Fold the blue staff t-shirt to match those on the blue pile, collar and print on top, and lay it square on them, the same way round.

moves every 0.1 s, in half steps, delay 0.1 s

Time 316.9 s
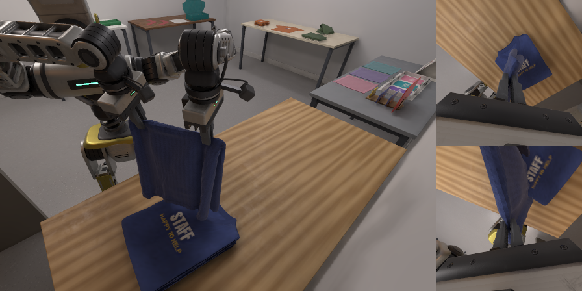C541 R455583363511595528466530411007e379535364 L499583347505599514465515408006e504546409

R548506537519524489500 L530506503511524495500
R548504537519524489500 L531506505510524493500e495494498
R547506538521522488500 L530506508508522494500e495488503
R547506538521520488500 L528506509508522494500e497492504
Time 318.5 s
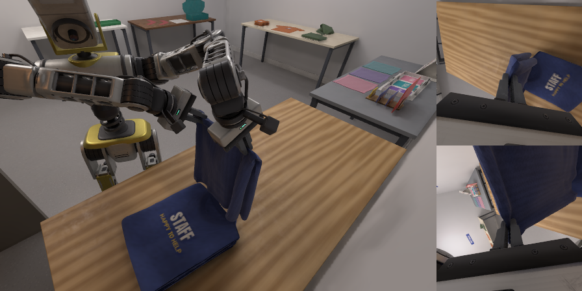C541 R495590381565558549453581465007e387551359 L523589344534590526428543445006e500546402

hold
hold
hold
hold
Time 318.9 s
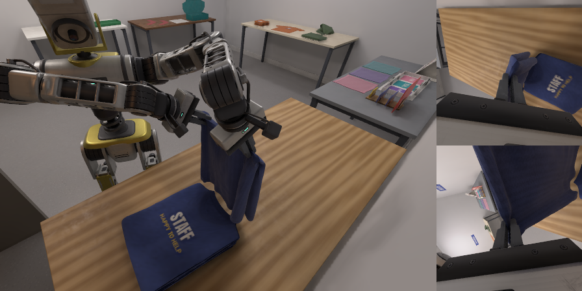C541 R497591381568556548455583467007e388554359 L524589343536590526427544447006e499547401

hold
hold
hold
hold
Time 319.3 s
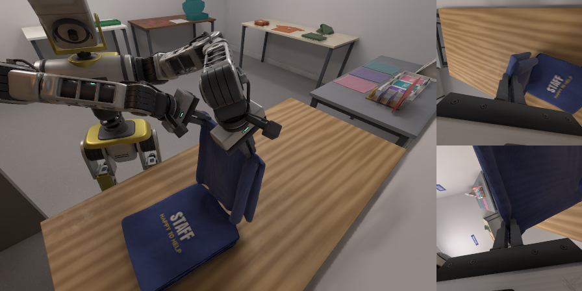C541 R497591381567556548455583467007e388554359 L524589343536590525427544447006e499547401

hold
hold
hold
hold
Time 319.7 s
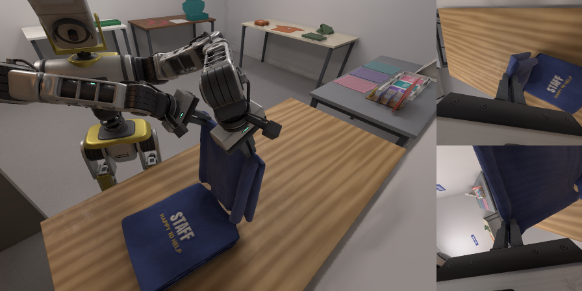C541 R497591381567556548455583467007e388554359 L524589343536590525427544447006e499547401

hold
hold
hold
hold
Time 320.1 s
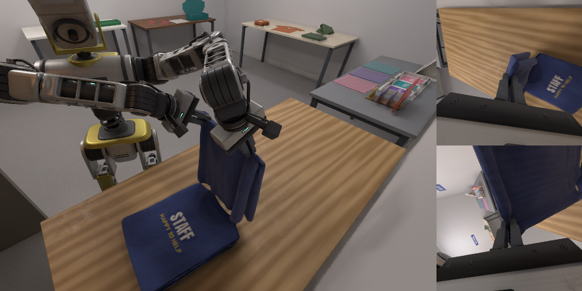C541 R497591381567556548455583467007e388554359 L524589343536590525427544447006e499547401

hold
hold
hold
hold
hold
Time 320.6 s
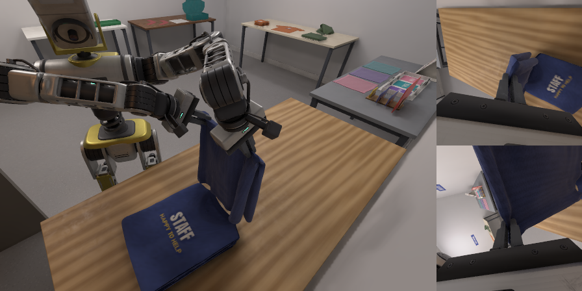C541 R497591381567556548455583467007e388554359 L524589343536590525427544447006e499547401

hold
hold
R499510498501500502500 L499508498
R496522495500500504500 L496518495499502503500
R493528494498500505500 L495522494
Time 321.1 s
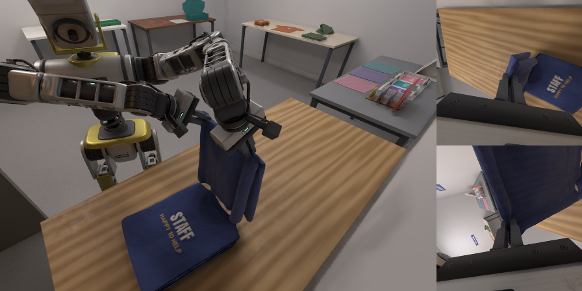C541 R497591381567556548454583467007e388554359 L524589343536590525427544447006e499547401

R492526493497500504500 L492520493e498502496
R491522491495500504500 L489518492500500500500e495500494
R489518490496500506500 L489516490498500501500
R484512490496500506500 L486514489
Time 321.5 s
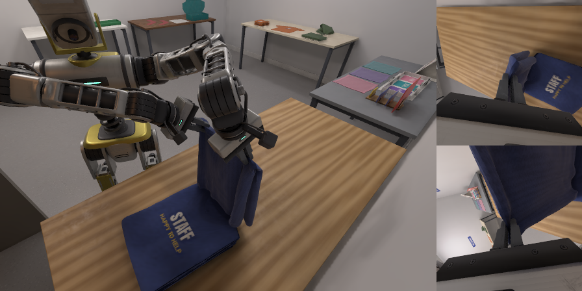C541 R495597379565560547452580465007e388555358 L522594341535590525426543447006e499548400

R481510487495502509500 L482510486499500503500
R477508484494502510500 L477510484
R475506485492502511500 L473508484
R475506485492500511500 L472510482498502501500
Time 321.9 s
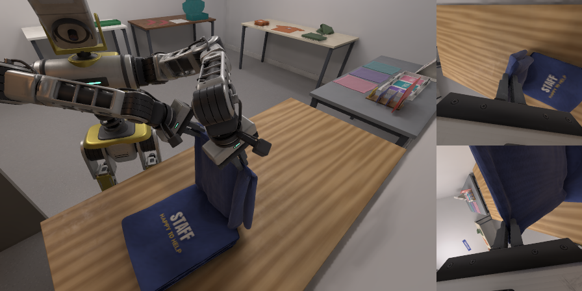C541 R491599376562565544447576462007e386553358 L519597339533591524426541447006e498549398

R473508484493500512500e492476506 L472510482
R472512482494502511500 L472514482499502503500
R472512482494502510500 L469514481499502503500
R470514483492500511500 L469516481499502503500
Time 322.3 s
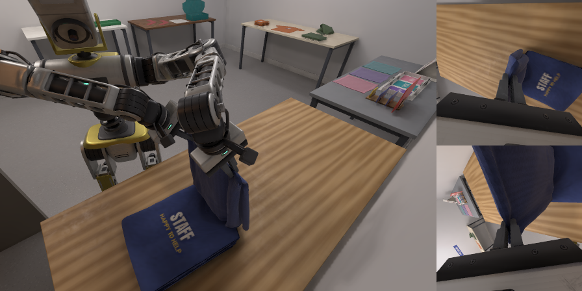C541 R486601373556572540441569459007e384548358 L513599335533592523425540447006e496550395

R469516481493500512500 L469518481497502504500
R469520481494500511500 L470522483497502504500
R472520482494502510500 L469522481497502504500e486504484
R472520482494502510500 L469522481
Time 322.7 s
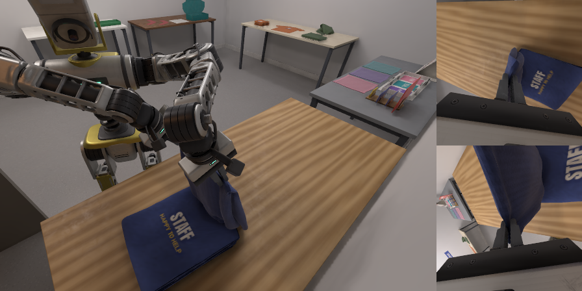C541 R480605369551578536436562455007e382546358 L506603331531593521424538447006e494552392

R473520484494500510500 L472522482499500503500
R473524484494500510500 L472526482497500504500
R472526482494500510500 L474526481497502504500
R472524482494500510500 L474526483497502504500
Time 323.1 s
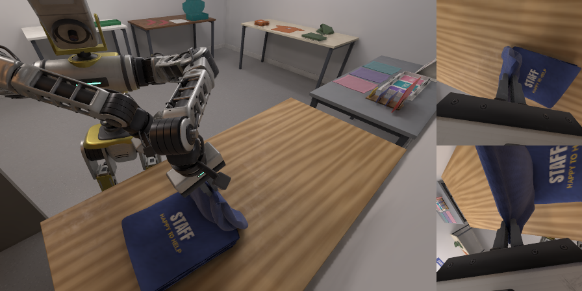C541 R474610366546583532431555453007e380544357 L500608327529594520423535447006e491554388

R473524484494500510500 L474526481
R475526485495502509500 L474526483497500504500
R475526485495502509500e490506489 L473526484
R474526483494500507500 L474526483497502504500
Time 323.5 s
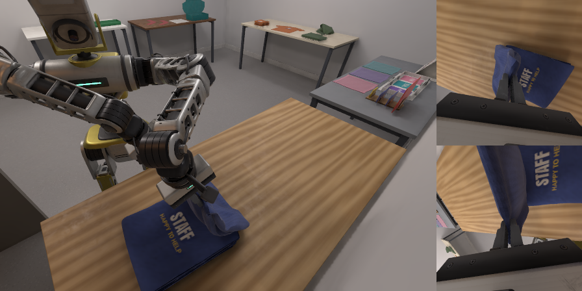C541 R468615362540587528428549451007e378544357 L494614323527595518422533447006e489557385

R475524485494500507500 L474526483498502505500
R475524485495500509500 L475524485
R478524486495500509500 L475524485497500504500
R475524485494500507500 L477524484
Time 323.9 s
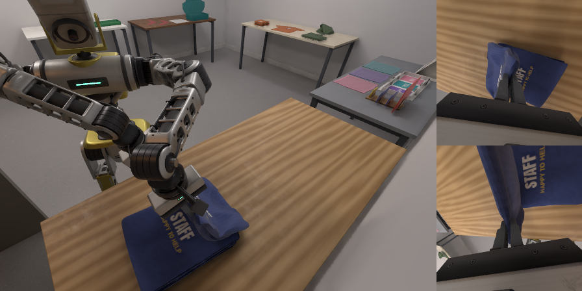C541 R463620359536590524425543450007e377544355 L489619320525595517421530447006e486560382

R476524487496500506500e488510488 L478524486497502504500
R478522486496502506500e490512487 L479524488497502504500
R481522487496502506500 L480522485497500504500
R481520489496500506500 L481522487497500504500
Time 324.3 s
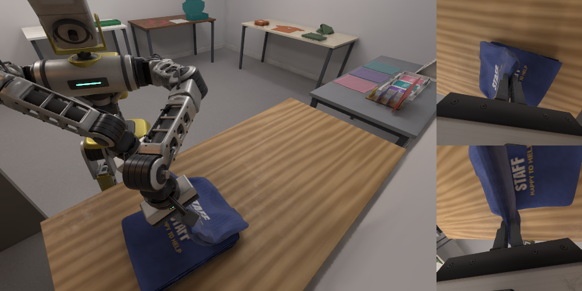C541 R458625355531593521423538449007e375546353 L484625317523596515420527447006e484563380

R480520490496500506500 L481520489497500504500e487504491
R481518489496500506500 L481518489
R484516490495500504500e495506494 L481518489499502503500
R485518492497500504500e493512490 L484518490497502504500
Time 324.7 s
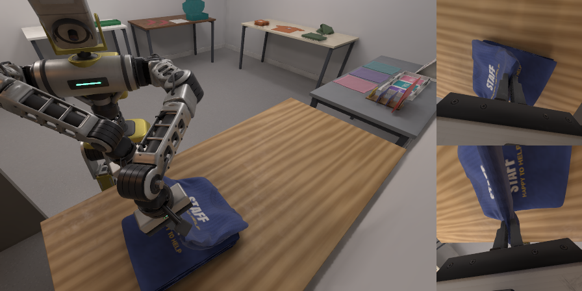C541 R454630353528594519421533448007e375546353 L480629314521597513420525446006e481565378

R485516492497500504500e493510490 L487516491497500504500
R491508495
R497502499 L497502499
hold
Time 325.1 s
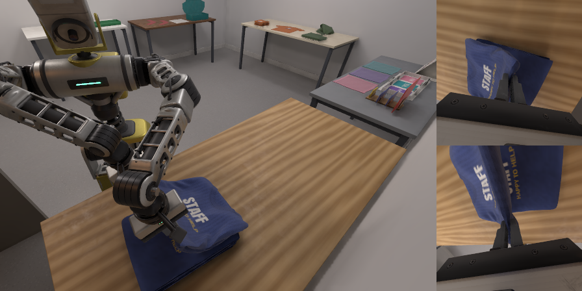C541 R451633351526595517421531447007e373548351 L477632313519597512419522446006e479567376

hold
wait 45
R496506497 L496508495500502500500
R493510494499502503500 L490516494499502503500
R490516494 L487520491
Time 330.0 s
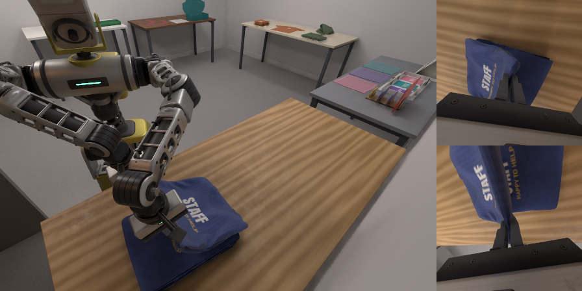C541 R451633351526595517421531447007e373548351 L477633312519597512419522446006e479567376

R489518492496502502500 L487518491496502502500
R487522491 L487522491
R485524492496500502500 L488524493496502502500
R484526490497500504500e494514492 L484526490495500503500
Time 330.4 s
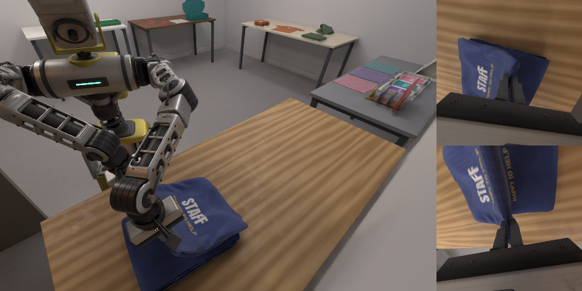C541 R449637350525596515420529448007e373549350 L474637311518598510418520447006e477570375

R483526488497500504500e490518487 L484526490495500503500
R481528489496500502500e490516489 L481528489495500503500
R481530489495500503500 L481528489495502503500
R482530491495502504500 L481530489493502503500
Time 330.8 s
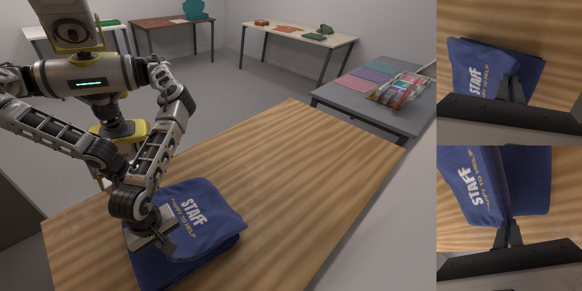C541 R446643347523596513420527447007e371553348 L471643308516598507418517446006e476573374

R484528490497502504500 L483530488493500503500
R481530489497500504500e493518490 L483530488495500504500
R481532487495500503500e490522487 L482530486495500504500
R481530489495500503500 L481532489493500503500
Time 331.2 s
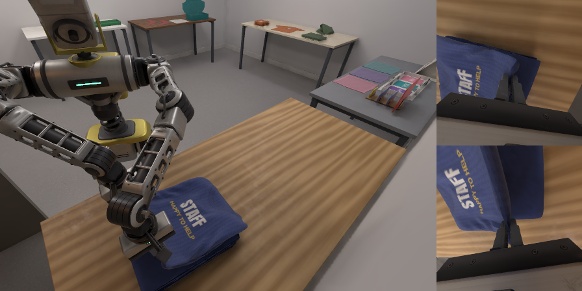C541 R442649345521597510419523447007e371555347 L467649306514599503417513446006e474577373

R481530489495500504500e494518492 L481530489493500503500
R482528491e490524489 L484528490495502503500
R483526488497500504500e491520491 L483526488495502503500
R483524488496500502500e490512494 L481524489495500503500
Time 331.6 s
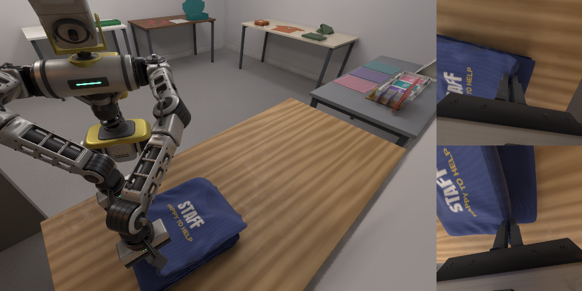C541 R438656343519598508418520446007e369560344 L464655304511599498417509446006e472581373

R484522490496502502500e490512494 L484520490
R482520491496502502500e488514493 L484520490496500502500
R482518491e488512493 L482518491
R485514492498500501500e488512493 L485514492
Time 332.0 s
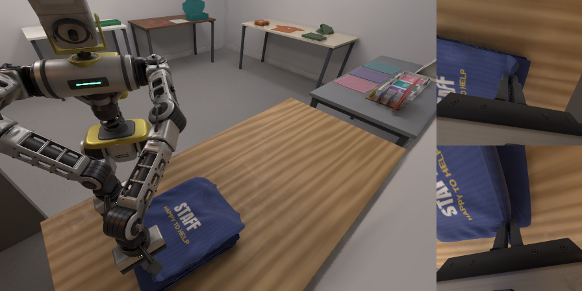C541 R435660340518598505418518446007e367563343 L460660301510599496416506445006e468585372

R486512493498500501500e489508494 L488512493497500499500
Re496506497 L493508494
R496502497498500501500
hold
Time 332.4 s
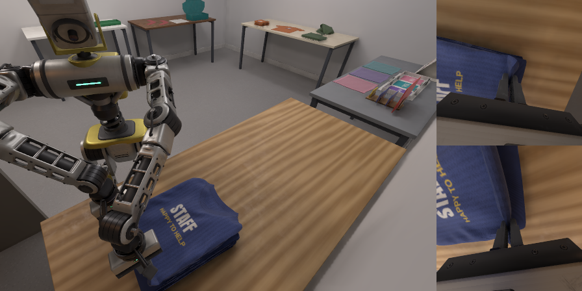C541 R432663339518598504418518446007e365565341 L458663300510599494417506445006e465587371

R500500500
hold
L500500500
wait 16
L499500498
R499500498 L498500496499500503500
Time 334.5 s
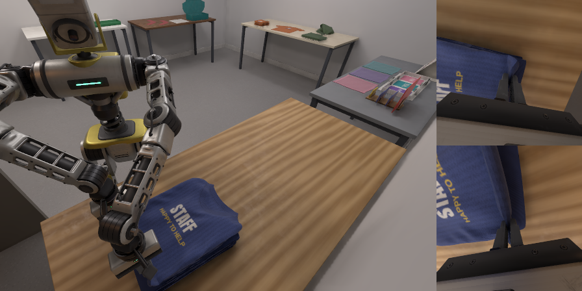C541 R432663339518598504418517446007e365565341 L458663300510599494417506445006e465587371

R500500496 L495502494
R500502496 L495502494
L492502493
R499502498 L494502492
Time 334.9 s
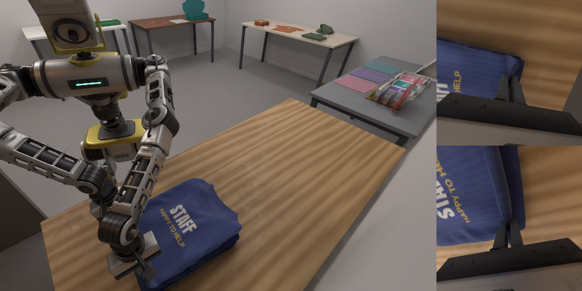C541 R432663338518598504418517446007e365566341 L457663299509599494416505445006e463588371

R500502496 L495502494
L498500496
R500500500500500500513 L498500496500502500513
hold
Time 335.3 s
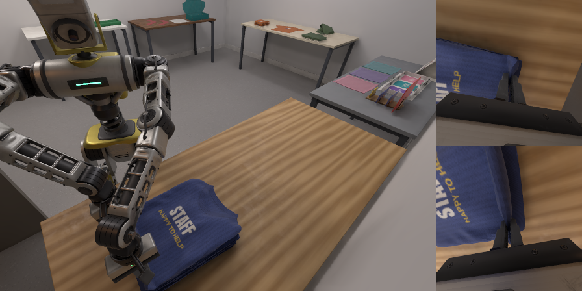C541 R432663338518598504418517446007e365566341 L456663298509599494417505445006e460589370

hold
hold
hold
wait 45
R500500500500500500519 L500500500500500500519
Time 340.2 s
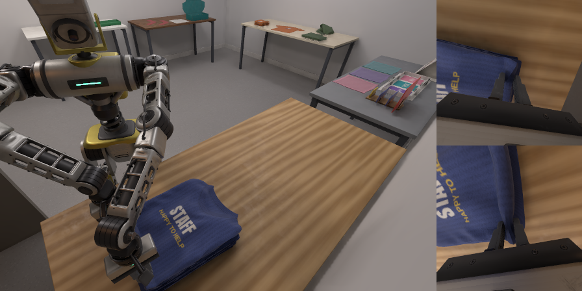C541 R432663338518598504418517446020e365566341 L456663298509599494416505446019e459589370

R497500499 L497500499
R494500496500500500523e489508494 L495500498498500501520
R493500494e486510493 L494500496
R494500496500500500515 L496500495498500501515
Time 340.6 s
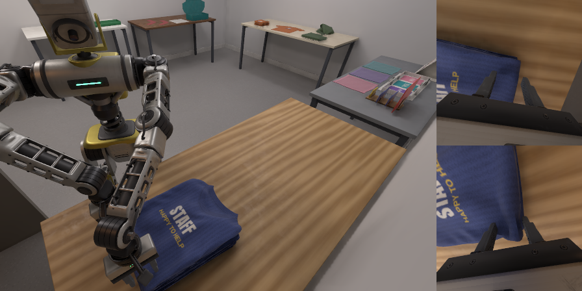C541 R431663337518598504418517446058e364566341 L455664297509599494416504446057e459589370

R494500496 L494500496
R496500495 L494500496
hold
L497500499
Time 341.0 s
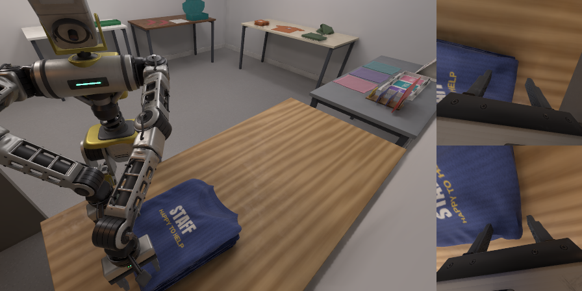C541 R430663337518598504418517446073e362567340 L454663297509599493416503446072e457590370

hold
hold
hold
R497470504502496504500 L501488502499498503500
R497444508502490508500 L504476505
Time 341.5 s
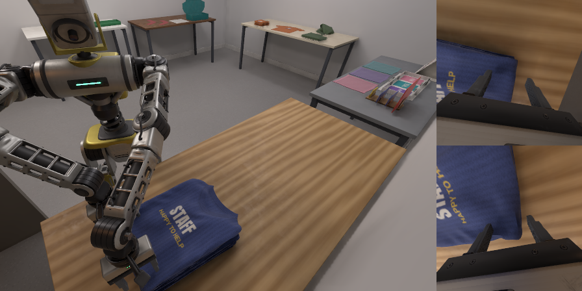C541 R430663337518598504418517446073e362567340 L454663296508599493416503446072e457590370

R498436510501486511500 L507468506499500503500
R497446512502482510500 L507468506502500504500
R496456511501478506500 L510466506
R494464511499474503500 L508464507500500504500
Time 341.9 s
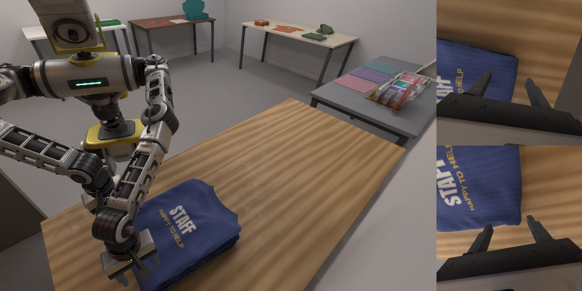C541 R429650339510599507423512437073e361561341 L455657297506600493416501445072e463585370

R495468513496472502500 L511464508e533464509
R495468513496470502500 L514464511e530466508
R493468514496468502500 L516464510
R494470516498468501500 L517466512
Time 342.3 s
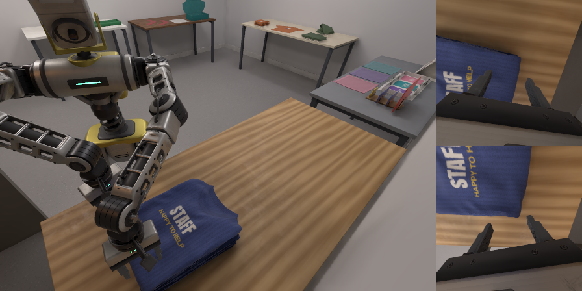C541 R428643342508600506438509422073e360556342 L458649299505600492416500445072e470578372

R493470519498466501500 L519464513
R493472519496466502500 L522464514
R491474519496466502500 L522464514
R490476520496466502500 L523466516
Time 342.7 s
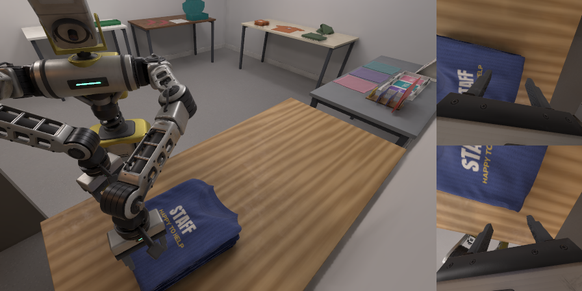C541 R427637345505600505460507409073e358553342 L462641302505600492416500445072e477573375

R491478522496466502500 L525464515
R489482523496468502500 L527466516
R489484523498468501500 L529468515
R489484523498468501500 L530470517e523478516
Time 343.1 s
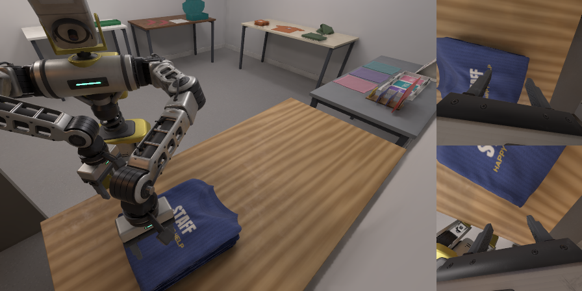C541 R424633350503600504483504402073e356550343 L467634305505600492416500445072e483569378

R489488523496468502500 L530470517e523474520
R489490523496468502500e498486505 L531472519
R489492523498470501500 L528474518
R486492522498472501500 L530476517
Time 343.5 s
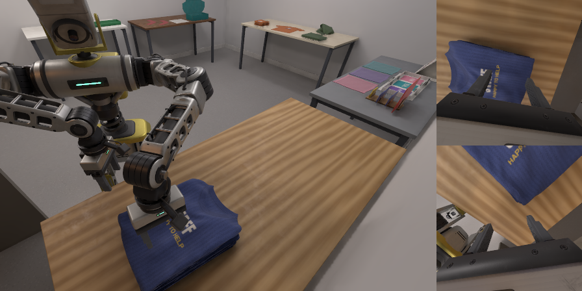C541 R422630355502600502507502400073e355548344 L474628309505600492416500445072e488564382

R486496522496474502500 L530480517
R488496521496476502500 L527480516
R491498522499476503500 L527482516
R491498518498480501500 L524486513
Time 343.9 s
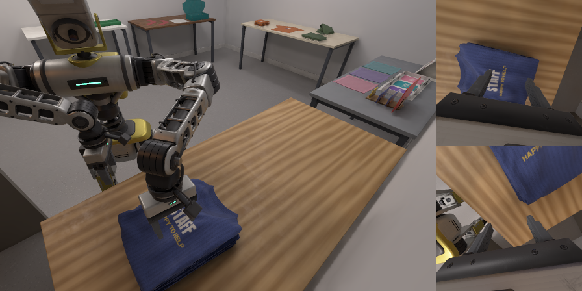C541 R419629360501600500526500403073e354546344 L480623312505600492416500445072e493562387

R494500511500488500500 L515492508
R497500504
hold
hold
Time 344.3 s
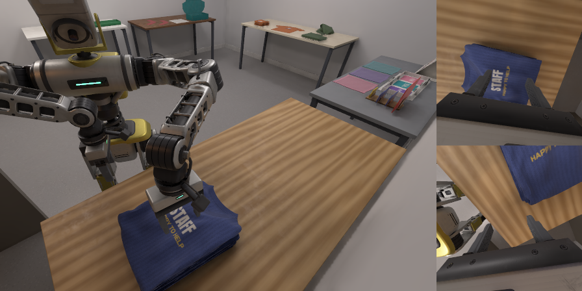C541 R418629362500600500533500406073e354546344 L483621314505600492416500445072e495561389

L510498513501498502500
L524494526
L534490535504496503500
L537490540504496503500
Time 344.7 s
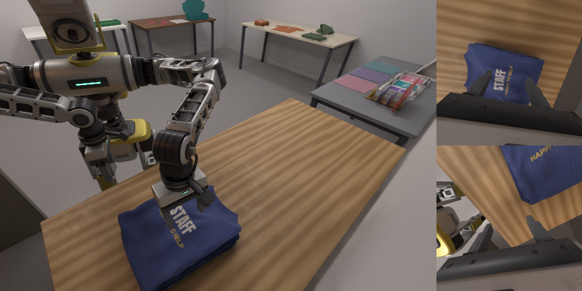C541 R418629362500600500533500406073e354546344 L486621318504600493417499444072e497561391

L538490544504496503500
L541490545504496503500e530492539
L544488546504496503500e528492540
L542488547504496503500e527494543
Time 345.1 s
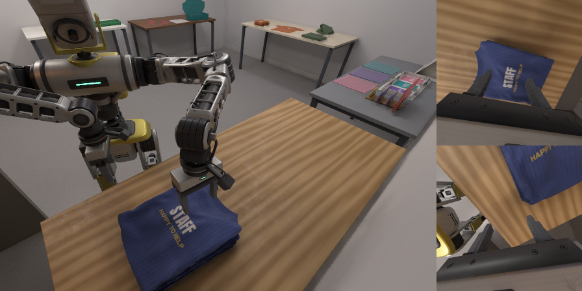C541 R418629362500600500533500406073e354546344 L494618327502600496419499442072e504560399

L542490547504496503500
L542490547505496502500
L540488543
L538490539503498501500
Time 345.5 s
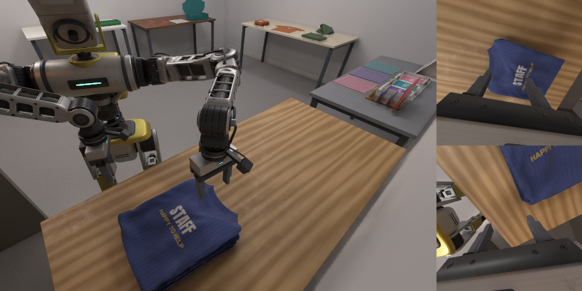C541 R418629362500600500533500406073e354546344 L503616337501600498420500439072e510559409

L535492537503496501500
L528492531503496501500
L516494519
hold
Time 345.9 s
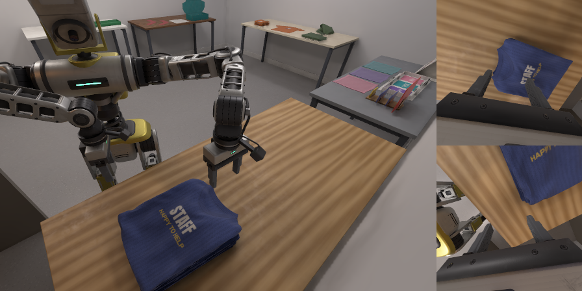C541 R418629362500600500533500406073e354546344 L510614344500600500422500438072e513560416

hold
hold
hold
L492518493501502502500
L482538484501504502500e494504483
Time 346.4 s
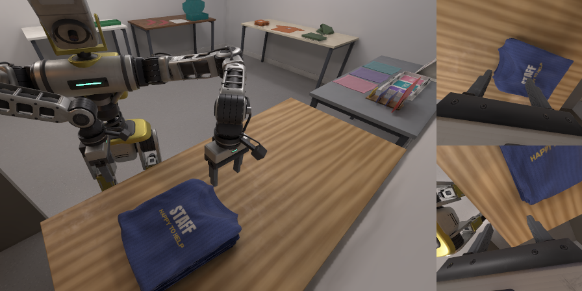C541 R418629362500600500533500406073e354546344 L510614344500600500422500438072e513560417

L475550479500506500500
L473554480500506500500
L474560481500506500500
L475564481500506500500
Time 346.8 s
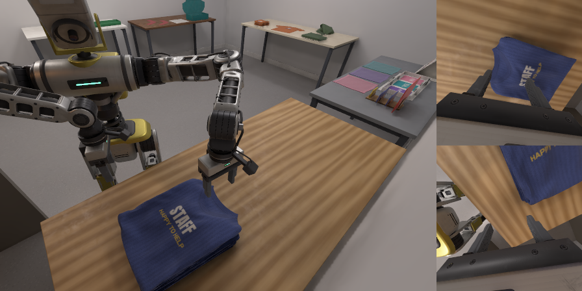C541 R418629362500600500533500406073e354546344 L505623340499600501419500441072e512562412

L476568482500506500500
L477570484500506500500e491524476
L481570487e489518476
L486568489499502498500e490522478
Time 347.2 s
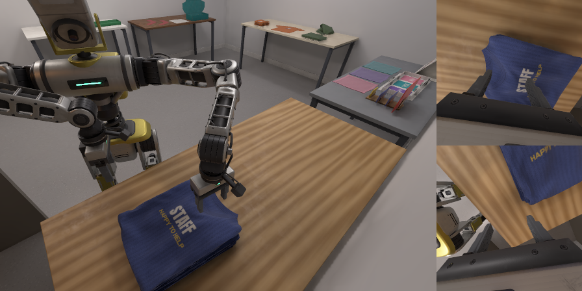C541 R418629362500600500533500406073e354546344 L500638337499600501417500444072e510568406

L489566492
L490564494
L491558495
L495550498
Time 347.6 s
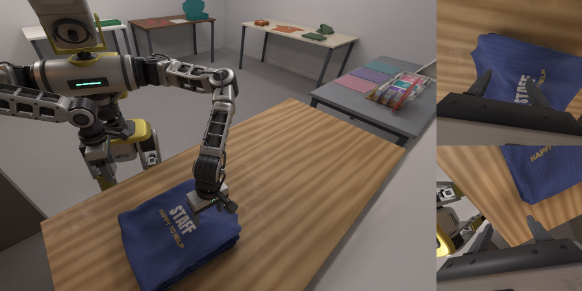C541 R418629362500600500533500406073e354546344 L498652335500600501416500445072e508573402

L497530499
hold
hold
hold
